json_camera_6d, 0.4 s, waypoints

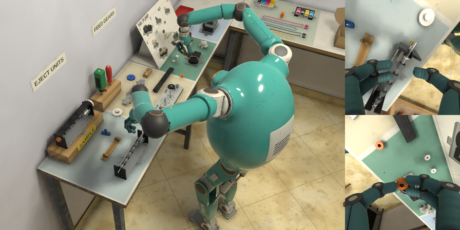R 71 -356 2002, 5 60 79, -60 -61 51, 13, tips 0 -18 130, 12 12 131, -12 13 131. L -151 73 1585, -7 70 71, 99 -1 11, 34, tips 0 26 129, 12 -24 131, -12 -24 131. Base. Camera 2149, 5 -69 -72
{"right": {"position": [0.071, -0.356, 2.002], "rotation": [-0.796, 0.507, -0.332, -0.604, -0.615, 0.508], "gripper": 0.013, "thumb": [0.000, -0.018, 0.130], "index": [0.012, 0.012, 0.131], "middle": [-0.012, 0.013, 0.131]}, "left": {"position": [-0.151, 0.073, 1.585], "rotation": [-0.083, -0.713, 0.696, 0.994, -0.012, 0.106], "gripper": 0.034, "thumb": [0.000, 0.026, 0.129], "index": [0.012, -0.024, 0.131], "middle": [-0.012, -0.024, 0.131]}, "base": [0.000, 0.000, 0.000]}

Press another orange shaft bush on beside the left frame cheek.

{"right": {"position": [0.076, -0.366, 2.006], "rotation": [-0.795, 0.507, -0.332, -0.604, -0.614, 0.508], "gripper": 0.000, "thumb": [0.000, -0.009, 0.126], "index": [0.012, 0.004, 0.126], "middle": [-0.012, 0.004, 0.126]}, "left": {"position": [-0.108, 0.000, 1.657], "rotation": [-0.672, -0.566, 0.477, 0.738, -0.461, 0.493], "gripper": 0.034, "thumb": [0.000, 0.027, 0.129], "index": [0.012, -0.025, 0.131], "middle": [-0.012, -0.025, 0.131]}, "base": [0.000, 0.000, 0.000]}
